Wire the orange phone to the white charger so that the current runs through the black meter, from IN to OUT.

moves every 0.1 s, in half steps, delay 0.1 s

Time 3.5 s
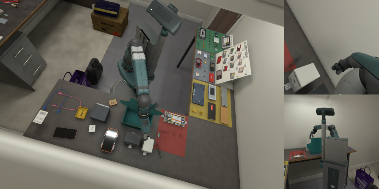C563 R532721295499600500516500401096t515488623i521606624m504606625e510662410

hold
R500498500
R500494500e500494500
R500488500e500486500
R501480502e500478500
R501474502e500472500
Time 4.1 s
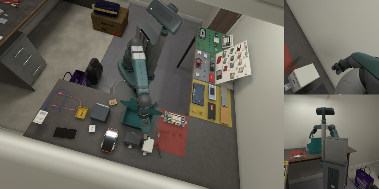C563 R532719295499600500516500401096t515488623i521606624m504606625e510660410

R500468500e500466500
R500462500e500462500
R500456500e500460500
R500450500e500458500
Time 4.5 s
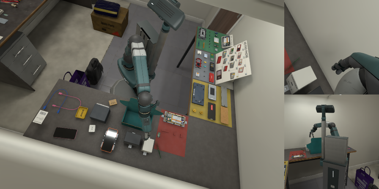C563 R532712295499600500516500401096t515488623i521606624m504606625e510654410

R498448501e500456500
R498452501e500456500
R500454500e500458500
R500458500e500458500
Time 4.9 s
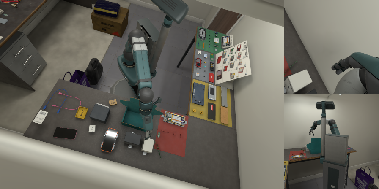C563 R532700295499600500516500401096t515488623i521606624m504606625e510642410

R500458500e500458500
R500458500e500458500
R500458500e500458500
R500460500e500458500
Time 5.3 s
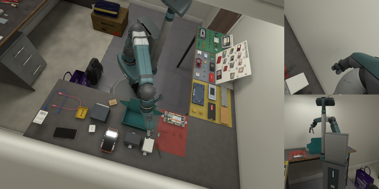C563 R532692295499600500516500401096t515488623i521606624m504606625e510635410

R500458500e500458500
R501458502e500458500
R501456502e500458500
R500458500e500458500
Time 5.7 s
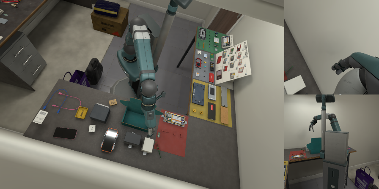C563 R532682295499600500516500401096t515488623i521606624m504606625e510624410

R500456500e500458500
R500458500e500458500
R498460501e500458500
R498460501e500458500
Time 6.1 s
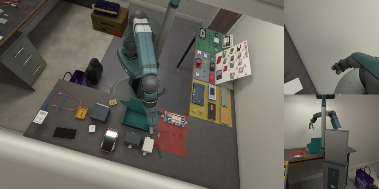C563 R532673295499600500516500401096t515488623i521606624m504606625e510615410

R500456500e500458500
R500458500e500458500
R500460500e500458500
R500458500e500458500
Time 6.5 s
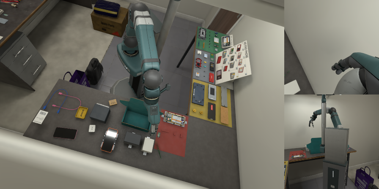C563 R532665295499600500516500401096t515488623i521606624m504606625e510608410

R500458500e500458500
R501456502e500458500
R501460502e500458500
R500458500e500458500
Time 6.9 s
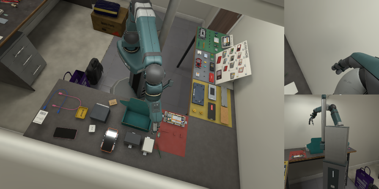C563 R532655295499600500516500401096t515488623i521606624m504606625e510599410

R500458500e500458500
R498456501e500458500
R498458501e500458500
R500456500e500458500
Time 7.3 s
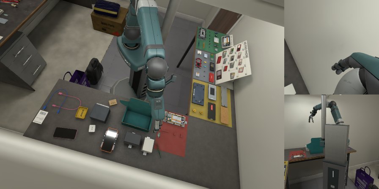C563 R532646295499600500516500401096t515488623i521606624m504606625e510590410

R500460500e500458500
R500460500e500458500
R500458500e500458500
R501456502e500458500
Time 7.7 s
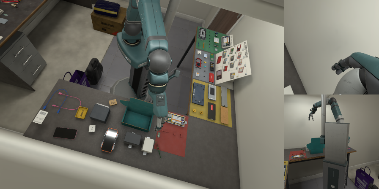C563 R532637295499600500516500401096t515488623i521606624m504606625e510580410

R501458502e500458500
R500458500e500458500
R500460500e500458500
R498466501e500458500
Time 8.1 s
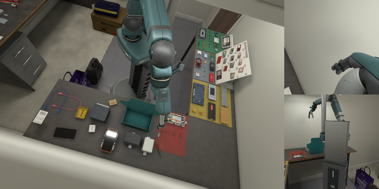C563 R532628295499600500516500401096t515488623i521606624m504606625e510571410

R498472501e500462500
R500478500e500472500
R501484502e500484500
Re500492500
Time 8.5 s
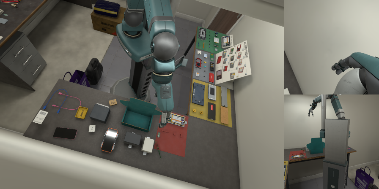C563 R532621295499600500516500401096t515488623i521606624m504606625e510563410

R500496500
hold
hold
hold
R498508509t500510501i500490501m500489500
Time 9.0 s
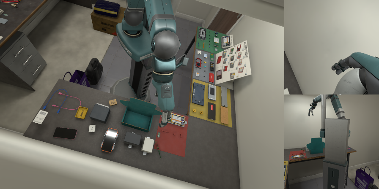C563 R532621295499600500516500401096t515488623i521606624m504606625e510562410

R499522519498500499500t500512501i500488501m500488500
R501540533495502497500t500512501i500486501m500488500
R500556546495504495500t500512500i500489500m500488500
R502572558495504495500t500512500i500489500m500488500
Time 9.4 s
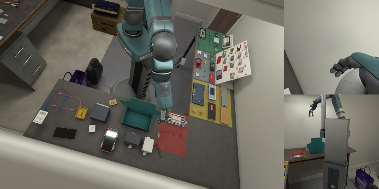C563 R532628300501600498515498401078t515500624i521592626m504594625e509560416

R501584564494504493500t500512500i500490500m500488500
R500590566494504493500t500512500i500489500m500488500
R501590568492504494500t500501500i500500499m500499500
R501590568492504494500t501512499i500492499m500496499
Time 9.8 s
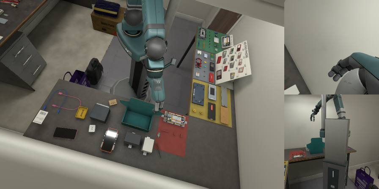C563 R533644311505600493513493401053t515513625i521581626m504581625e509557422

R501590568494504493500t500502500i500496500m500496500
R503590568494504493500t500503500m500495500
R503590568493502491500t500502500m500499500
R502590566493502491500t501522495i500487497m500494498
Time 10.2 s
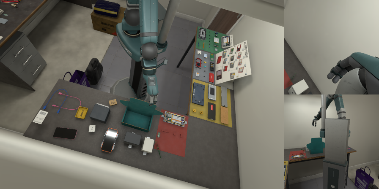C563 R533663326510599487509486401042t515518624i521575625m504576625e509556425

R502590566494502493500t500501500i500499500m500499500
R502580558494502493500i500502500
R501566549496502493500
R502548537496502495500
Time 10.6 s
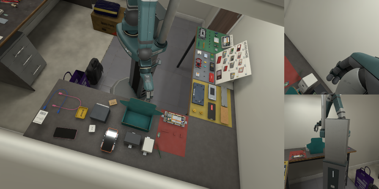C563 R533682340515597482507481402033t516525624i521571625m504574625e511559418

R500532523
R501516510
hold
hold
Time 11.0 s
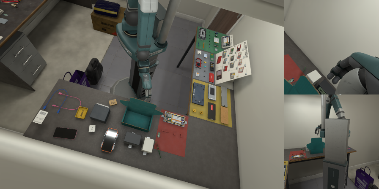C563 R534690345517597480506479402040t515520624i521574625m504575625e513562411

R500498500
hold
hold
R495510495500508494500t500505500i500496500m500495500
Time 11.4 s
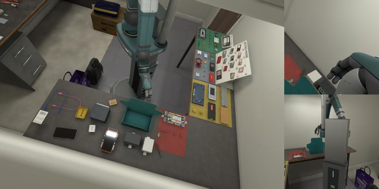C563 R534690345517597480506479402040t515520624i521574625m504575625e513562411

R488522489500516485500
R482540480502526477500t500505500i500496500m500495500
R478554473502532470500t500504500i500496500m500495500
R479562477501528475500t500503500i500496500
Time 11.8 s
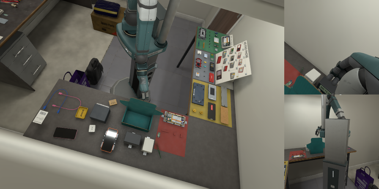C563 R531697341529593477485481403029t515525624i521570625m504569625e513569400

R485562483499520482500i500499500m500499500
R491556490499510490500t500509498i500495499m500498499
R497548497t500503500i500498500m500499500
R500536500t500509498i500494499m500496499
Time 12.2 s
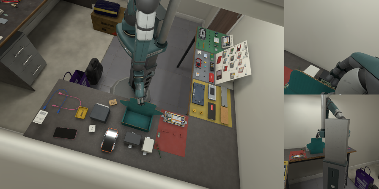C563 R529709339535590475475483405021t516530624i521566625m504566625e514578389

R500522500t500499500i500501500m500499500
R500510500t500506498i500496499m500498499
Rt499500501i500498501m500497501
Ri500498501
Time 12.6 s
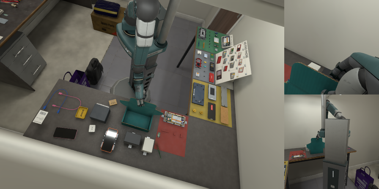C563 R530713338535590475475483405015t516534623i521563624m504564624e515583384

Ri500498501m500497501
Rt500502501i500496500m500495500
Rt500503501i500495500m500495500
Rt500504500i500495500m500495500
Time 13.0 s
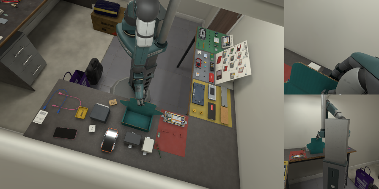C563 R530713339535590475475483405009t515535625i521559625m504558625e515583384

Rt500505500i500495500m500495500
Rt500506500i500495500m500495500
Ri500494500m500495500
Rt500503499i500498499m500499499
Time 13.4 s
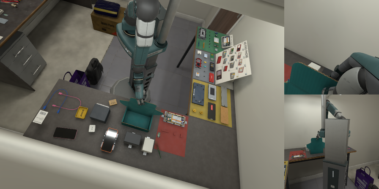C563 R530713339535590475475483405001t515539625i521555626m504554626e515583384

Rt501510496i499493497m500497498
Rt502518492i499490494m500495496
Rt502519492i499488495m500494497
Rt502519492i499487495m500493497
Ri499487495m501493497
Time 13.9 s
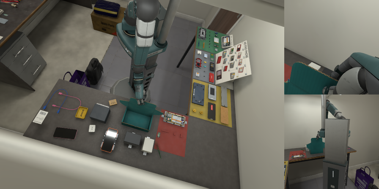C563 R530713339535590475475483405000t515541624i521554625m504553625e515583384

R498494501
R498488501
R500476500
R500464500
R501450502
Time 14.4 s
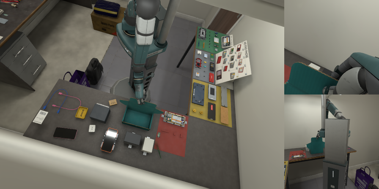C563 R529709338535590475475483405000t515541624i521553625m505553625e514579388

R499436502
R500422500
R501414502
R500412500
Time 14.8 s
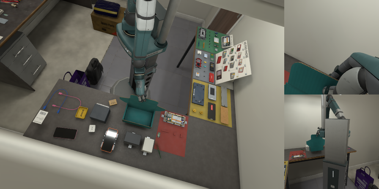C563 R529697338535590475475483405000t515541624i521553625m505553625e512570399

R500414500
R500422500
R500434500
R500454500
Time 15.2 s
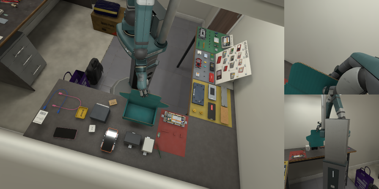C563 R529677339535590474475483405000t515541624i521553625m505553625e508557422

R500470500
R500484500
hold
R500500500
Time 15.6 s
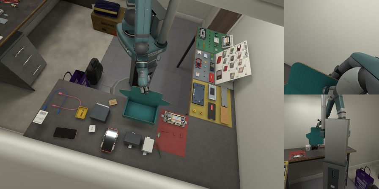C563 R529671339535590475475483405000t515541624i521553625m505553625e508556427

hold
hold
B503500506
B509500516
